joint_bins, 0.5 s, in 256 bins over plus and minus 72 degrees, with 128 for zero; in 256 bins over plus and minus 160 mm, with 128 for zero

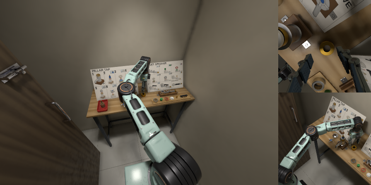R joints -23 84 -92 59 -93 -95 -104, 678 -64 97, 1 2 -100, 93 -37 1, 64. Torso joints 368. Base. Camera 2 118 672, 73 -15 -67, -20 -98 0

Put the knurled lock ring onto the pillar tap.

130 132 131 124 128 132 128 117 128 128 128 128
